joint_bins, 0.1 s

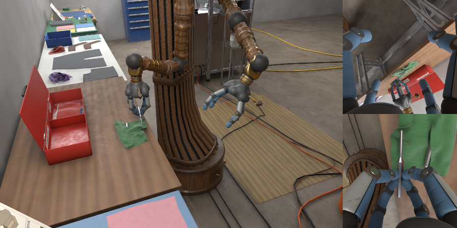R joints 59 -13 41 125 9 -115 87, -24 -590 920, 0 0 -100, -100 5 0, 11, tips 0 -14 176, 16 3 177, 3 16 177, -14 -3 176. L joints -49 60 -34 25 65 -74 -170, 407 -548 988, -44 -39 -81, 70 -72 -3, 160, tips 0 89 179, 90 0 179, 0 -90 179, -90 0 179. Torso joints 530. Base. Camera 704 -1548 1599, -42 75 -51, 88 47 -3

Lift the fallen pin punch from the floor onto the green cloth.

129 127 128 129 129 128 128 0 128 128 128 128 128 128 128 128 128 128 128 128 129 126 127 132 127 127 130 208 128 128 128 128 128 128 128 128 128 128 128 128 128 140 116 129
